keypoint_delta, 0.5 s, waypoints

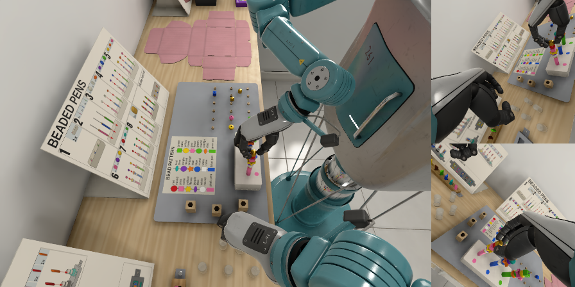R 86 485 296, 0 100 0, -100 0 -1, 12, tips 15 33 124, 24 60 125, 6 59 126. L 48 448 84, 0 100 1, 85 0 -53, 13, tips 17 -27 106, 17 -66 107, 6 -44 74. Base. Camera 660, -1 84 55, 100 1 0

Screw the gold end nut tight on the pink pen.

R500500501487500533514500467t500498500i500503500m500504500 L500500501504500497496500502t500500500i500500500m500500499
